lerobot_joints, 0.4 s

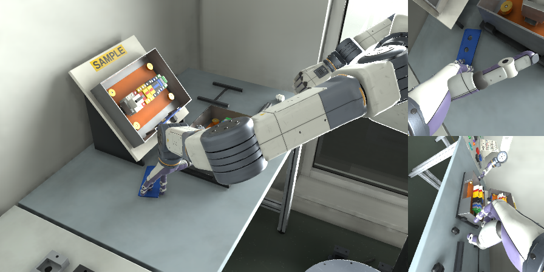R joints 64 65 -100 128 32 -21 -5, 426 -121 138, 51 12 -85, 4 99 16, 17, tips 15 24 124, 15 69 126, 7 43 74, -10 41 66, -22 39 59. L joints 61 69 -92 90 69 -52 29, 470 430 36, -42 4 -91, -91 -1 42, 96, tips 122 -12 44, 23 -118 119, 5 -154 101, -18 -145 97, -38 -120 88. Torso joints 779. Base. Camera -140 972 837, 55 -60 -59, -73 -68 0
{"right_j1.pos": 64.0, "right_j2.pos": 64.7, "right_j3.pos": -99.7, "right_j4.pos": 128.2, "right_j5.pos": 32.2, "right_j6.pos": -20.6, "right_j7.pos": -5.3, "right_grip.pos": 18, "right_thumb_x.pos": 15.0, "right_thumb_y.pos": 24.3, "right_thumb_z.pos": 124.3, "right_index_x.pos": 14.9, "right_index_y.pos": 69.4, "right_index_z.pos": 125.6, "right_middle_x.pos": 6.7, "right_middle_y.pos": 43.0, "right_middle_z.pos": 73.7, "right_ring_x.pos": -9.8, "right_ring_y.pos": 40.7, "right_ring_z.pos": 65.6, "right_little_x.pos": -21.6, "right_little_y.pos": 39.2, "right_little_z.pos": 59.3, "left_j1.pos": 61.3, "left_j2.pos": 69.0, "left_j3.pos": -91.6, "left_j4.pos": 90.5, "left_j5.pos": 69.4, "left_j6.pos": -51.9, "left_j7.pos": 29.0, "left_grip.pos": 100, "left_thumb_x.pos": 122.5, "left_thumb_y.pos": -12.2, "left_thumb_z.pos": 44.4, "left_index_x.pos": 22.9, "left_index_y.pos": -118.0, "left_index_z.pos": 118.6, "left_middle_x.pos": 4.6, "left_middle_y.pos": -153.8, "left_middle_z.pos": 101.1, "left_ring_x.pos": -17.7, "left_ring_y.pos": -144.8, "left_ring_z.pos": 97.2, "left_little_x.pos": -38.4, "left_little_y.pos": -120.2, "left_little_z.pos": 88.4, "t1.pos": 779.3, "forward.pos": 0.0, "left.pos": 0.0, "turn_left.pos": 0.0}

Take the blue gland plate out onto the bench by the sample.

{"right_j1.pos": 64.2, "right_j2.pos": 64.8, "right_j3.pos": -99.9, "right_j4.pos": 128.1, "right_j5.pos": 32.5, "right_j6.pos": -20.4, "right_j7.pos": -5.5, "right_grip.pos": 17, "right_thumb_x.pos": 14.8, "right_thumb_y.pos": 24.4, "right_thumb_z.pos": 124.3, "right_index_x.pos": 14.8, "right_index_y.pos": 69.5, "right_index_z.pos": 125.6, "right_middle_x.pos": 6.7, "right_middle_y.pos": 43.3, "right_middle_z.pos": 73.4, "right_ring_x.pos": -9.8, "right_ring_y.pos": 40.8, "right_ring_z.pos": 65.7, "right_little_x.pos": -21.2, "right_little_y.pos": 39.2, "right_little_z.pos": 59.1, "left_j1.pos": 63.4, "left_j2.pos": 66.9, "left_j3.pos": -91.4, "left_j4.pos": 90.1, "left_j5.pos": 71.0, "left_j6.pos": -55.5, "left_j7.pos": 31.9, "left_grip.pos": 100, "left_thumb_x.pos": 122.7, "left_thumb_y.pos": -12.1, "left_thumb_z.pos": 44.5, "left_index_x.pos": 23.4, "left_index_y.pos": -121.4, "left_index_z.pos": 116.4, "left_middle_x.pos": 2.9, "left_middle_y.pos": -151.7, "left_middle_z.pos": 103.8, "left_ring_x.pos": -17.6, "left_ring_y.pos": -144.8, "left_ring_z.pos": 97.3, "left_little_x.pos": -38.4, "left_little_y.pos": -120.3, "left_little_z.pos": 88.2, "t1.pos": 778.9, "forward.pos": -0.1, "left.pos": 0.0, "turn_left.pos": 0.0}
